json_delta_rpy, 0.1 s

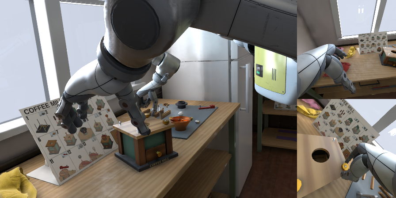R 529 -250 157, -1 -1 -100, 97 -23 0, 19, tips 15 26 134, 16 75 136, 7 47 80, -11 43 71. L 582 418 343, -9 -50 -86, -94 33 -10, 104, tips 9 10 133, 25 -112 135, 6 -113 135, -11 -113 131. Base. Camera 514 845 473, 0 -97 -23, -100 2 -8

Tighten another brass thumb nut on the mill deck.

{"right": {"grip": 0.19}, "left": {"position": {"x": 0.2, "y": 0.3, "z": -0.2}}}
